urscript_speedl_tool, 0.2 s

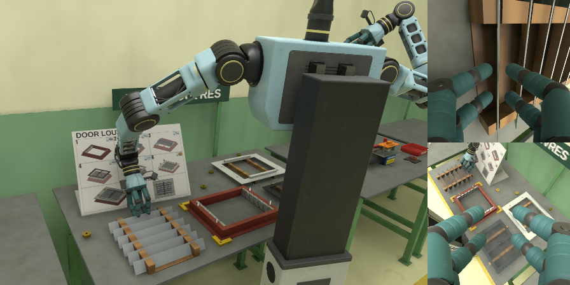R 503 68 1258, -76 65 1, 1 1 100, 30, tips 19 -23 131, 19 23 131, -19 23 131, -19 -23 131. L -196 647 980, 34 81 -47, 47 -58 -67, 13, tips 19 15 131, 19 -15 131, -19 -15 131, -19 15 131. Base. Camera 685, 3 35 94, 100 -9 0

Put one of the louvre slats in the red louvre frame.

speedl(in_tool([0.000, -0.002, -0.001, 0.00, 0.00, 0.00]), a=5) # right
rq_move(186) # right
set_thumb([0.000, 0.000, 0.000]) # right
set_index([0.000, 0.000, 0.000]) # right
set_middle([0.000, 0.000, 0.000]) # right
set_ring([0.000, 0.000, 0.000]) # right
speedl(in_tool([0.002, -0.004, 0.009, 0.00, 0.00, 0.00]), a=5) # left
rq_move(224) # left
set_thumb([0.000, 0.000, 0.000]) # left
set_index([0.000, 0.000, 0.000]) # left
set_middle([0.000, 0.000, 0.000]) # left
set_ring([0.000, 0.000, 0.000]) # left
set_base([0.000, 0.000, 0.00])
